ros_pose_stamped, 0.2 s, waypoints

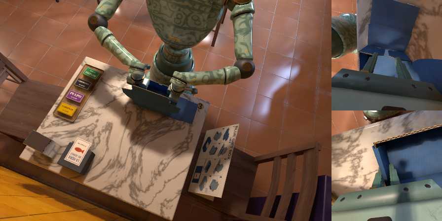R 450 -94 783, 1 2 -100, 3 100 2, 16. L 458 110 825, 0 -1 -100, 100 -4 0, 49. Base. Camera 979 150 1857, -40 -5 -92, -32 94 8
right_pose: {position: {x: 0.4503, y: -0.0938, z: 0.7833}, orientation: {x: 0.016, y: 1.000, z: 0.009, w: 0.005}}
right_gripper: {position: 0.0157}
left_pose: {position: {x: 0.4584, y: 0.1104, z: 0.8246}, orientation: {x: 0.720, y: 0.694, z: -0.003, w: 0.004}}
left_gripper: {position: 0.0492}
base: {forward: 0.0000, left: 0.0000, turn_left: 0.000}

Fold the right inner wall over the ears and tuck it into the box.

right_pose: {position: {x: 0.4503, y: -0.1001, z: 0.7833}, orientation: {x: 0.020, y: 1.000, z: 0.007, w: 0.001}}
right_gripper: {position: 0.0064}
left_pose: {position: {x: 0.4584, y: 0.1113, z: 0.8161}, orientation: {x: 0.719, y: 0.695, z: -0.007, w: -0.001}}
left_gripper: {position: 0.0499}
base: {forward: -0.0002, left: 0.0005, turn_left: 0.000}
